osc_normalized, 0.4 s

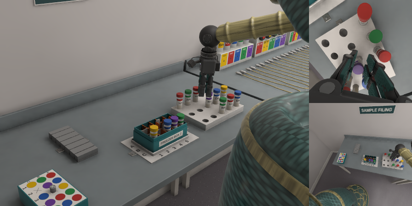R 780 -340 102, 0 1 -100, 85 -53 -1, 27. Base. Camera -213 491 669, 77 -46 -44, -50 -87 3

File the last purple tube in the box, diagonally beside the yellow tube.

[0.001, 0.002, 0.071, 0.000, 0.000, 0.000, 0.62, 0.000, 0.000, 0.000]
